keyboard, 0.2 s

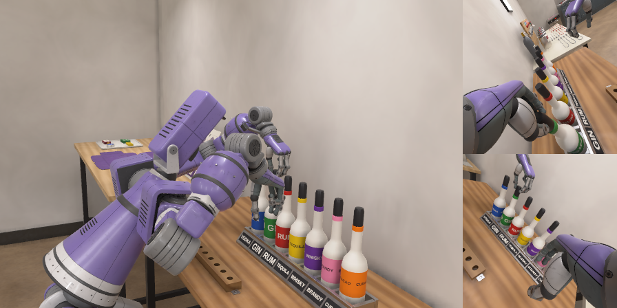R 98 402 1087, -1 100 -1, 74 1 67, 52, tips 15 14 125, 24 81 125, 7 81 126, -10 41 66. L 167 395 1472, 0 100 0, -66 0 75, 18, tips 16 -27 124, 23 -61 125, 5 -60 125, -10 -43 56. Base. Camera 703, 0 22 98, 100 -2 0

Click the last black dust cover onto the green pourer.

L> f1 x15 thumb 1 -2 -2
